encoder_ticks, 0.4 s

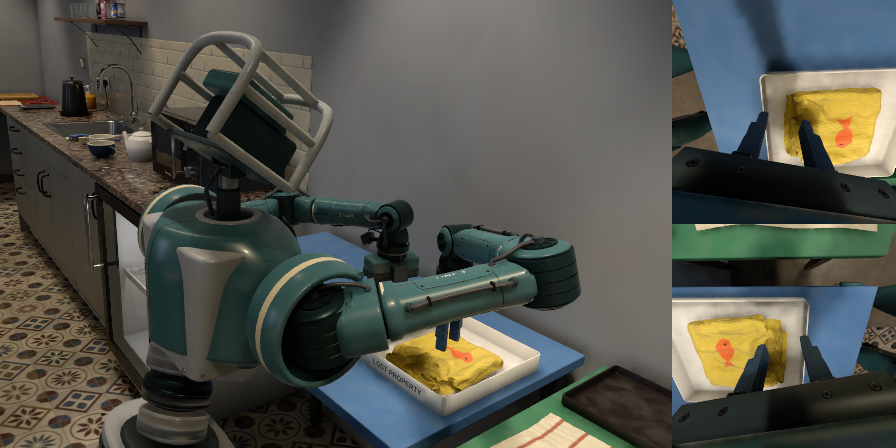R joints 109 34 -109 105 101 -77 -35, 444 -121 942, 3 1 -100, -97 -23 -3, 41. L joints 84 23 -79 99 -95 99 150, 441 53 942, 2 1 -100, 97 -25 2, 40. Torso joints 355. Base. Camera -380 -802 1507, 58 75 -31, 80 -60 5
3284,2434,804,3245,3199,1174,1646,41,3007,2309,1144,3175,963,3180,3759,40,355,0,0,2048

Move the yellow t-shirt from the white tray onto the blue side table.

3251,2384,780,3159,3199,1198,1656,49,2985,2276,1126,3099,936,3154,3772,48,354,0,0,2048
